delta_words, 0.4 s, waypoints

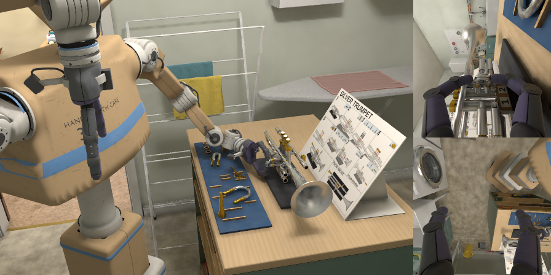R -200 304 596, 0 100 0, -17 0 99, 126, tips 0 -74 146, 0 74 147. L 172 700 1188, 50 -1 -87, 1 100 -1, 31, tips 0 24 130, 0 -23 131. Base. Camera 784, -3 44 90, 100 6 0

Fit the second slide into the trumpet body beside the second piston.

R right 0 tipaway 0 L right 5 up 1 tipaway 0 close 5t500499500i500505499 B500500500
